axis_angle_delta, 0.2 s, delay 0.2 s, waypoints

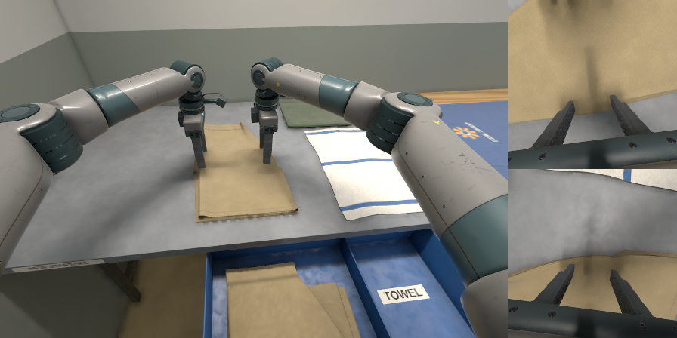R 753 -122 824, 0 0 -100, -100 1 0, 74. L 756 86 823, 0 0 -100, -100 1 0, 75. Base. Head -7 41. Camera 141 -10 1299, 74 -9 -66, -12 -99 0

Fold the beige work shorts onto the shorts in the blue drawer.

right position: 0.0 -0.4 -2.2; rotation: 0.10 0.20 -0.98 0.4
left position: 0.0 -0.2 -2.2; rotation: 0.10 0.66 -0.75 0.2; gripper: 7.2
base: -0.1 0.0 0.0
head: -0.2 0.3
